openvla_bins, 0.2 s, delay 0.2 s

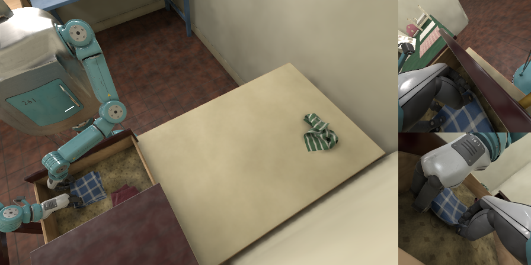R -535 305 944, 21 37 91, 85 -53 2, 10, tips 16 34 124, 21 58 126, 4 60 125. L -583 228 987, 21 36 91, 85 -53 2, 12, tips 15 -33 123, 21 -59 125, 4 -62 125. Base. Camera 1005, -3 -46 -89

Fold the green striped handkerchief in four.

122 121 104 121 118 136 92 128 128 128 128 128 128 128 128 128 122 118 106 121 117 131 92 128 128 128 128 128 128 128 128 128 128 128 128
